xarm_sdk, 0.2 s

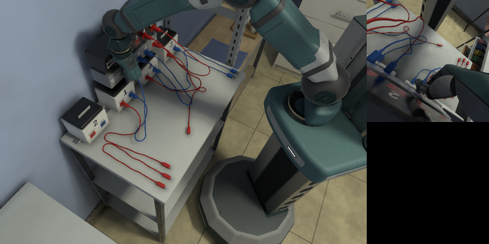R 554 -343 166, 34 -49 -81, -47 66 -59, 0, tips 48 52 113, 20 48 121, 5 40 64. Base. Camera 575 334 841, -20 -53 -82, -96 29 5
arm.set_servo_cartesian([554.0, -343.3, 165.8, -143.7, -0.3, -144.7])
arm.set_gripper_position(0)
arm.move_thumb(47.6, 52.5, 113.5)
arm.move_index(20.1, 48.1, 120.9)
arm.move_middle(5.5, 40.3, 64.1)
base.move(0.0, 0.0, 0.0)

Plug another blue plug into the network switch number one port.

arm.set_servo_cartesian([561.6, -351.4, 161.8, -143.5, -0.2, -144.2])
arm.move_thumb(35.9, 47.0, 118.9)
arm.move_index(20.3, 45.9, 120.1)
arm.move_middle(5.5, 40.3, 64.0)
